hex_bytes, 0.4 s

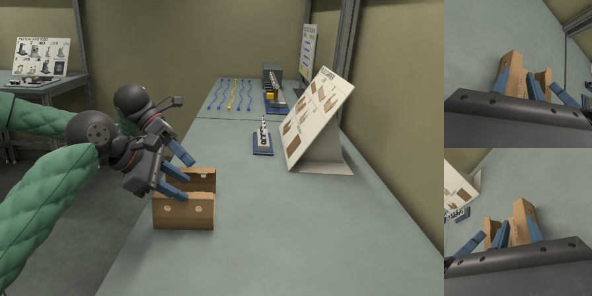R -77 331 593, 71 64 28, -2 41 -91, 36. L -76 330 724, 70 64 -31, -2 -42 -91, 36. Base. Camera 430, 1 38 93, 100 -2 0

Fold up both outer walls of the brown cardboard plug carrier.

8CDA387369A877F775FF48C45CB73166777787EFFF800800800
